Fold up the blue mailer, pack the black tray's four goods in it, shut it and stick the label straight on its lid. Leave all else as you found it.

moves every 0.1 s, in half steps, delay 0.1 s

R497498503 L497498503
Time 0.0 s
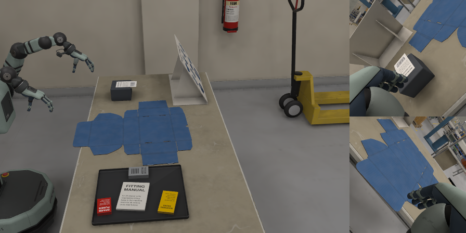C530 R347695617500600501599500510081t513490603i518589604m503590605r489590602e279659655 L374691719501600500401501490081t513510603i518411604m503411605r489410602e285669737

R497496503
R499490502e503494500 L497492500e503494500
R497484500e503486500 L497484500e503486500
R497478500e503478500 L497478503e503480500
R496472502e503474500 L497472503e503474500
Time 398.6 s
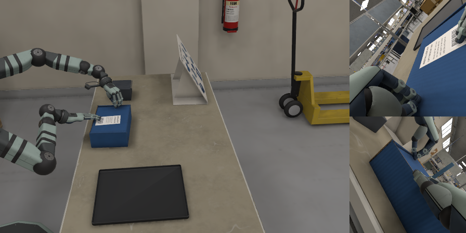C530 R391728628528595514586469541025t547587562i523620582m504629585r485621581e372711539 L425714661524594476435534568000t511463600i519459605m503459605r490458602e330659684

R487442484i499500500m500492508r500499502 L490438510t498529501i500476502m499476501r500474500
R480430471i500501498m499501499r500501499 L481428520t500525501i500478501m500477500r501480499
R476428463m499507493r500502498 L476424529t501515500i499483499m501485499
R478430461m499508493 L475426534t502506501i499491498r500494499
R479432459i500501499m500505495 L474430535
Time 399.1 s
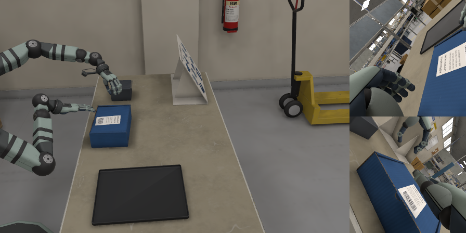C530 R387713623527595513586470542022t547587562i522620582m504623591r485621582e369713541 L422699666524594476435534568047t509492602i519434607m503432606r490433603e325649687

R479432459m500502498 L475432537t501500501i499498499
R484454472 L484452523t501499501
R492482488 L492480506
hold
Lt501499500
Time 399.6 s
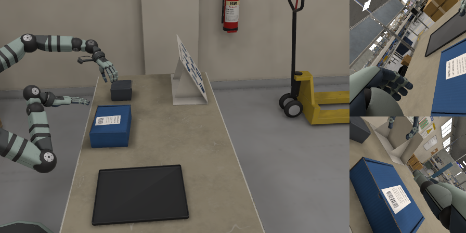C530 R383700615526596513586470541025t547587562i522621581m504629586r485622582e371712544 L417685674524594476435534568051t511493604i518429606m503429605r489429602e320642689

hold
hold
R497498497 Lt501500501
R498498496 L498498496
R498498496
hold
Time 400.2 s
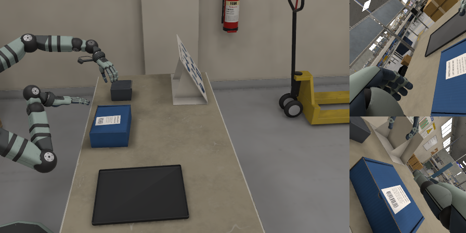C530 R383700615526596513586470542025t547587562i522621581m504629586r485622582e371712544 L417685674524594476435534568050t512492604i518429606m503429605r489429602e320642689

hold
hold
hold
hold
hold
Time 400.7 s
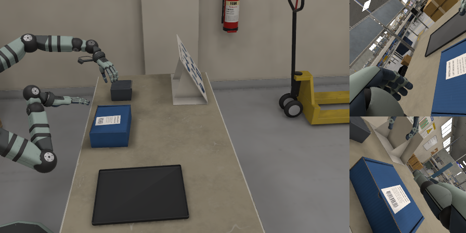C530 R383700615526596513586470541025t547587562i522621581m504629586r485622582e371712544 L417685674524594476435534568050t513492605i518429606m503429605r489429602e320642689

hold
hold
hold
hold
hold
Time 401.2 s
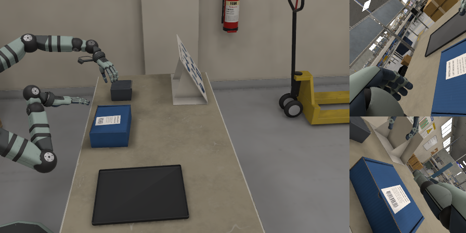C530 R383700615526596513586470541025t547587562i522621581m504629586r485622582e371712544 L417685674524594476435534568050t513492605i518429606m503429605r489429602e320642689

done
